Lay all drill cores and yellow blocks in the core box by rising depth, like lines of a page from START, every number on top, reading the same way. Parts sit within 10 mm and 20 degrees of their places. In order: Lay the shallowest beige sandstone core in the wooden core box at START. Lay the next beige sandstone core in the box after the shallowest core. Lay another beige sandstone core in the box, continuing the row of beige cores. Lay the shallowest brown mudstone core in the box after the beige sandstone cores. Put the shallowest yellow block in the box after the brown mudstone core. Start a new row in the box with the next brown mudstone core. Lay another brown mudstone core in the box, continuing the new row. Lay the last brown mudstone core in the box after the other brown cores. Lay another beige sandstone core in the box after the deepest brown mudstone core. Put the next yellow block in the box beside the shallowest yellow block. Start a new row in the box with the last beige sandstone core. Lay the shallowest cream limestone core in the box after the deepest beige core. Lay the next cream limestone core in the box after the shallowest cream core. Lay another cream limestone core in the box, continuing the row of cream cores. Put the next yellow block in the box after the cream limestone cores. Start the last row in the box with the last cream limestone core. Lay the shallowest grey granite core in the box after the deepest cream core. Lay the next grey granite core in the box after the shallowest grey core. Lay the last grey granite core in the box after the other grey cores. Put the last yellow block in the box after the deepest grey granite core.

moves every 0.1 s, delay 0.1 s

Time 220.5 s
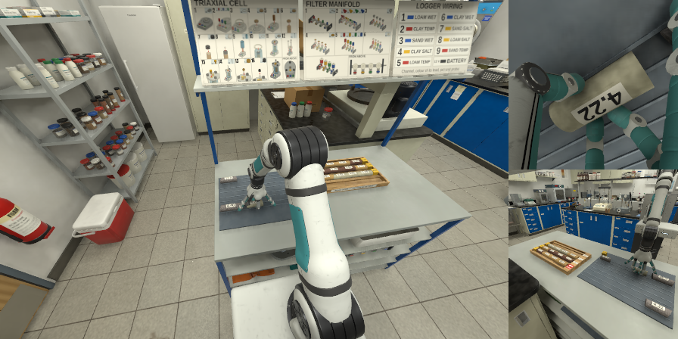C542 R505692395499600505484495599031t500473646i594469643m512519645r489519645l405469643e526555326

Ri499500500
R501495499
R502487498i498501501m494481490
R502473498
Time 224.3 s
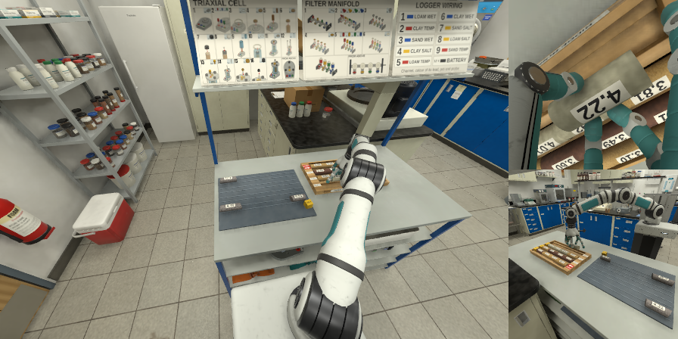C542 R630679432499600505485495599031t500472646i589471645m513518646r487518645l405469643e582590342

R499505500499500500500
R498511500498500499500
R498517500497500499500
R498518500m501481491r499482492
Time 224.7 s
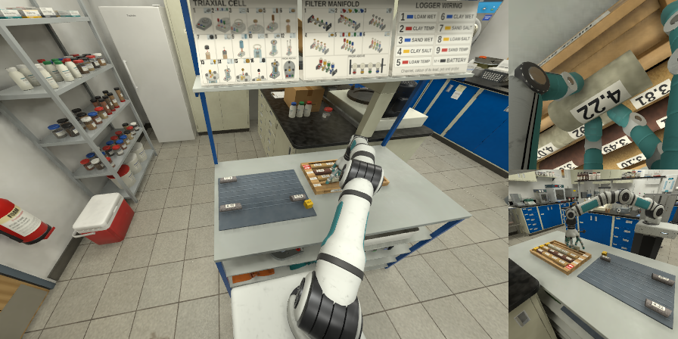C542 R629682432499600504485496599031t500472646i589471645m513517646r487518645l405469643e582593343

R499518499
R499514499
R499510498
R500505499
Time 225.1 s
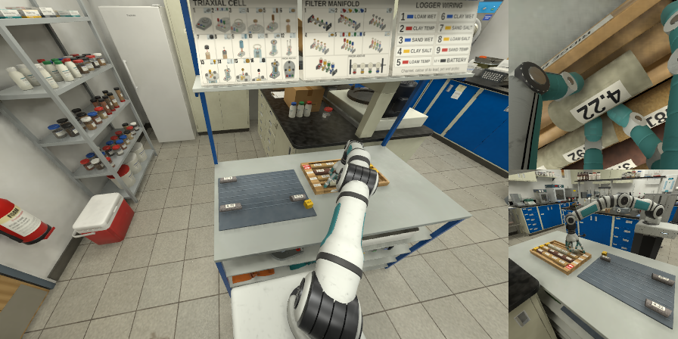C542 R629690432500600502485498599031t500472646i589471645m513517646r487518645l405469643e582599345

R500502499
Rt500526485m502481492r498482492
hold
hold
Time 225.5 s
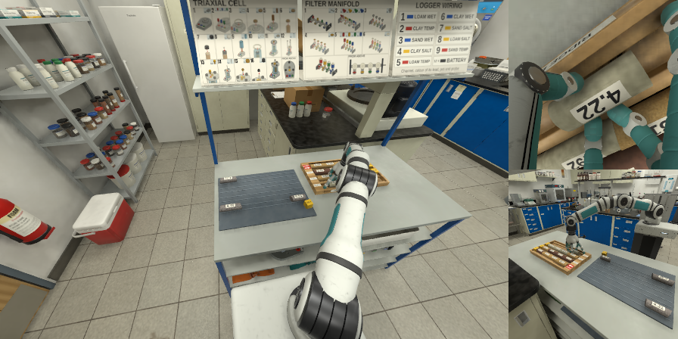C542 R629692433500600502485498599031t500472646i589471645m513517645r487518645l405469643e582600345

Rt500514494m498492497r502492497l498499499
R499498498t500500501m499500500r500500501l499500500
Rt500499500m501500500r499500500
R499497499m501500499r499500499
R499497499t500500499m502500499r499500499
